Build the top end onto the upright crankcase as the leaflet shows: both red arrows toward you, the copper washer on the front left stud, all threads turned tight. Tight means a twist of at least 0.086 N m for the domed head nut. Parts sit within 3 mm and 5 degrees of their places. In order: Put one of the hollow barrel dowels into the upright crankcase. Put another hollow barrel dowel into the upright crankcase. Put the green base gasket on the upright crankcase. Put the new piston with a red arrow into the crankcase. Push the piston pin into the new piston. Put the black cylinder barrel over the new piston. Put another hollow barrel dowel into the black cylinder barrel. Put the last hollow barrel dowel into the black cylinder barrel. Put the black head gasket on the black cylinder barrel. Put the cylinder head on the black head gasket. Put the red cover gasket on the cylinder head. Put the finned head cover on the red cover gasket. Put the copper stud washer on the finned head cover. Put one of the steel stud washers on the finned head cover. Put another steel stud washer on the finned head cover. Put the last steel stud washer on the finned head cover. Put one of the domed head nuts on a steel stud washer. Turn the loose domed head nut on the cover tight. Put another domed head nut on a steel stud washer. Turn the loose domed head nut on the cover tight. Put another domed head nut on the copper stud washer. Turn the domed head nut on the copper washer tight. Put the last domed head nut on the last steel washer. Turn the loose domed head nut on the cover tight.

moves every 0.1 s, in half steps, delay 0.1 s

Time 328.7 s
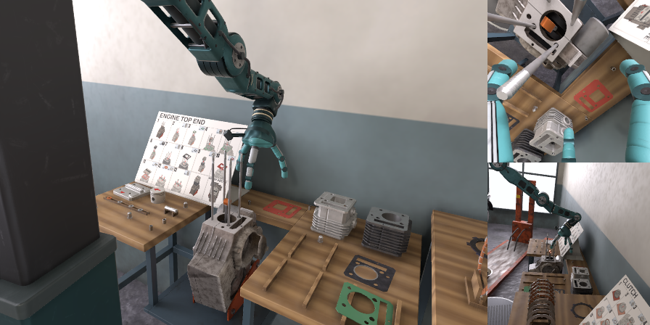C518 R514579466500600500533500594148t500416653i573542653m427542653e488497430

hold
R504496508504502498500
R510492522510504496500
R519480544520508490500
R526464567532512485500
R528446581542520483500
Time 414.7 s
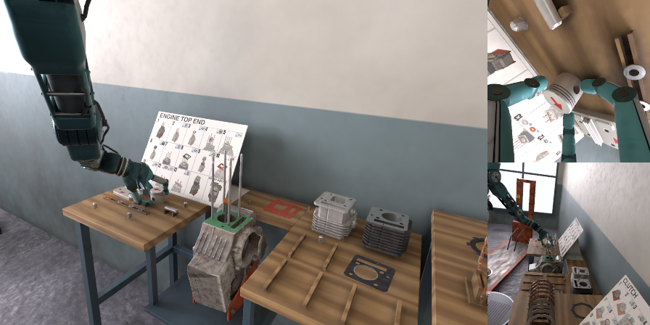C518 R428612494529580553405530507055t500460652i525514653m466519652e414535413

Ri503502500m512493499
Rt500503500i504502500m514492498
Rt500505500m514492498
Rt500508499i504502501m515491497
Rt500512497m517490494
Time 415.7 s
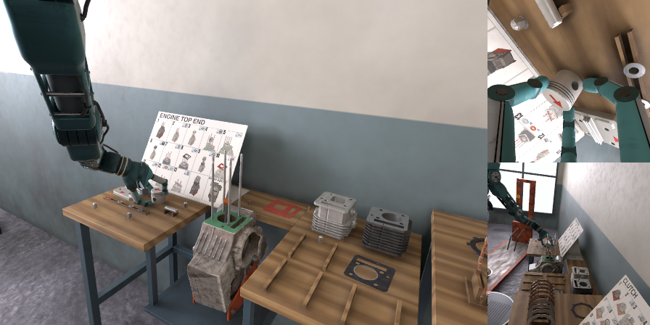C518 R428612494529580553405530507050t500461653i527516653m474515655e414535413

R502498500t500510498i499500498m509495495
R500490500t500513498i501500499m514492494
R500476502t500516497i501501500m518490492
R500464502t500517496m519489492
R500454500
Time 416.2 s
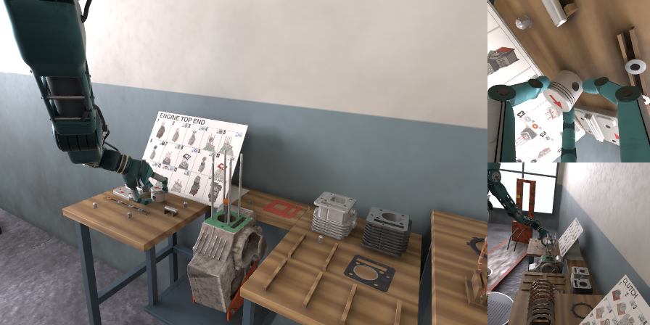C518 R428609494529580552405530507050t500461653i527515651m474515653e415537411

R500452498
R500462498
R500476498
R500488500
hold
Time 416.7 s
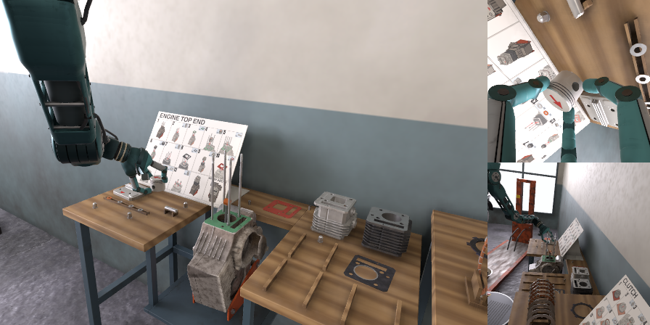C518 R428600494529580552405530507050t500461653i527515652m474515653e418542405

hold
hold
R500494500
R500482500e500482500
R500466498e500464500
R500452500e500454500
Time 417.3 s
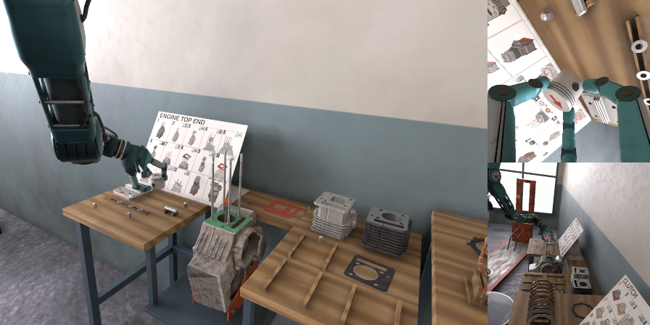C518 R428597494529580553405530507050t500461653i527515652m474515653e418541405

R500446498e502458496
R502448498e500458498
R502452500e500456500
R500458500e500456502
R500466500e498454502
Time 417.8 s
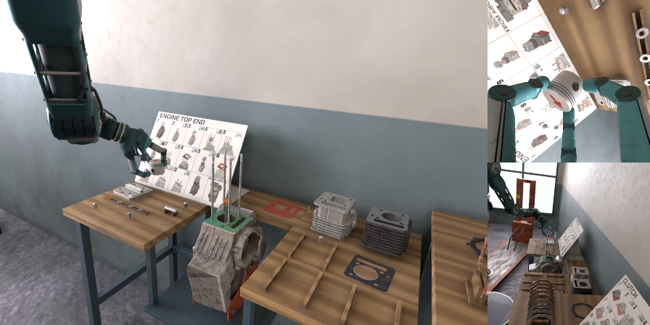C518 R428584494529580553405530507050t500461653i527515652m474515653e418530405

R500482500e498466504
hold
hold
hold
hold
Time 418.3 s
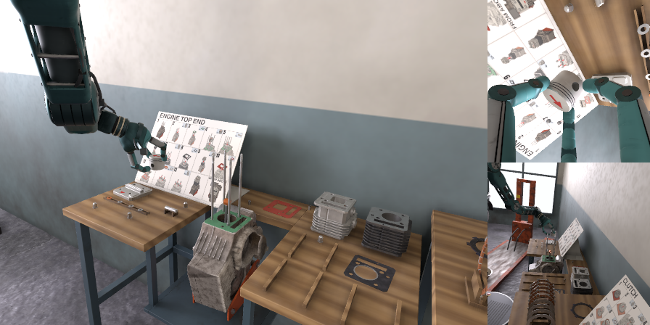C518 R428581494529580553405530507050t500461653i527515652m474515653e418523405

R506498492500506500500
R512496482502514500500
R519494470502526502500
R523492457502536502500
R525492447504546506500
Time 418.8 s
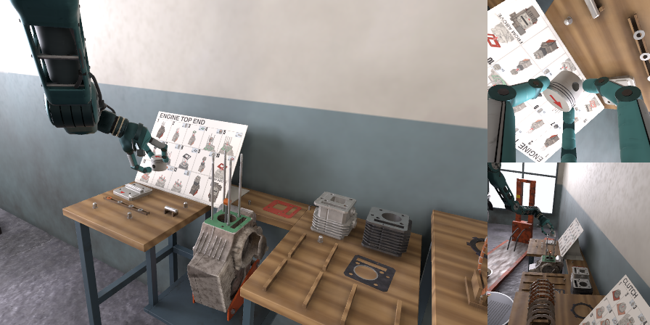C518 R432580489535580549406529520050t500461653i527515652m474515653e418523405

R521494440508554510500
R511500444512556514500t500503499i500500501m508495499
R497506454516554520500t500505498m512493498
R481514470523550525500t500507497m515492497
R470522481527548531500t500511496m517490494
